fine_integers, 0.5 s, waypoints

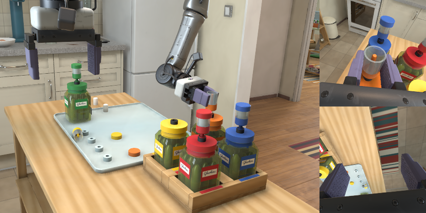R 517 10 1190, 0 0 -100, 0 -100 0, 94. L 320 492 1022, 95 26 -20, 27 -96 0, 32. Base. Camera 1127 -144 1330, -82 47 -32, 49 87 4
51746,964,119032,31410,-10,5,9400,31976,49229,102179,-22888,-3122,-18742,3192,0,0,0

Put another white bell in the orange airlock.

51756,972,119023,31410,-15,7,9400,31985,49232,102184,-22915,-3118,-18713,4492,0,4,0
